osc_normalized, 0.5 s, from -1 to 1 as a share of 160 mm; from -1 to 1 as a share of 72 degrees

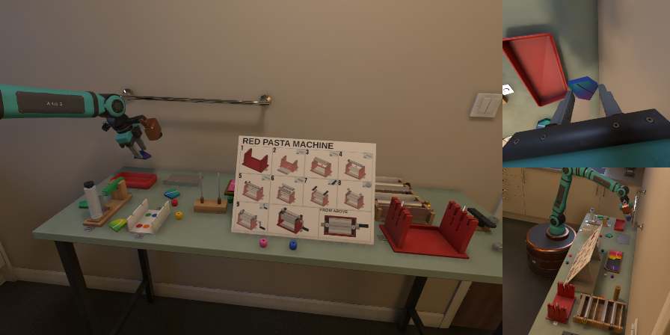R 631 -528 959, 28 -33 -90, 90 -25 37, 45. Base. Camera -455 -662 1343, 87 -28 -41, -29 -96 3

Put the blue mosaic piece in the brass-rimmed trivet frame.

[-0.359, -0.623, -0.019, 0.022, 0.009, -0.034, 0.25, 0.000, 0.000, 0.000]
